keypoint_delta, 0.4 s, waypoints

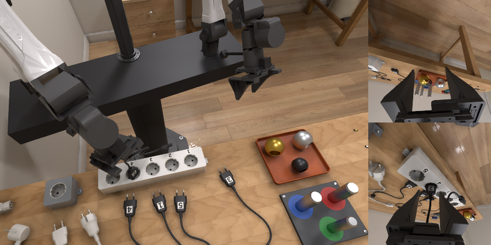R -176 547 242, 39 89 -24, 53 0 85, 48. L 190 558 498, 18 83 -53, 80 19 57, 75. Camera 628, -2 83 56, 100 2 0

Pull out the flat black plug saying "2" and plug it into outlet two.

R522521492496501497501500505
